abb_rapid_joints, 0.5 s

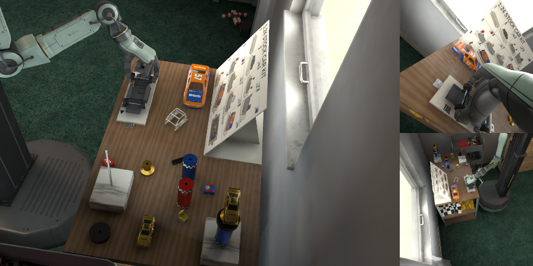R joints -41 -6 114 -28 -84 32, 442 201 831, -3 -18 -98, 100 5 -4, 47, tips 20 12 148, 20 103 150, 8 54 76, -14 52 67. Torso joints 694. Camera 760 -844 1850, -5 63 -77, 98 18 9
MoveAbsJ [-41.2,-6.5,113.8,-27.7,-84.2,31.5], vmax, fine, tool0;
g_MoveTo 47.5;
Set_thumb [19.9,12.0,148.4];
Set_index [19.7,102.9,149.9];
Set_middle [7.9,54.3,75.7];
Set_ring [-13.5,52.0,67.0];
Set_torso [693.7];

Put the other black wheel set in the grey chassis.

MoveAbsJ [-42.2,-7.9,112.7,-29.6,-80.7,34.1], vmax, fine, tool0;
g_MoveTo 32.6;
Set_thumb [20.6,24.3,148.0];
Set_index [20.7,89.9,149.7];
Set_middle [7.9,53.9,75.9];
Set_ring [-13.5,52.0,66.9];
